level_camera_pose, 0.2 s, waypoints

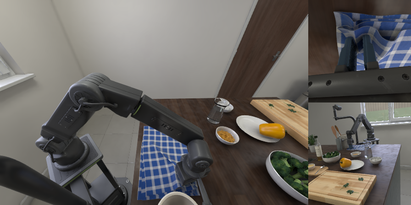R 128 469 146, 0 100 0, -96 0 -29, 15. Camera 492, 0 59 81, 100 0 0
R532617286500600500404500471015

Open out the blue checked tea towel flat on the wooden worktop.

R532617286500600500405500470015
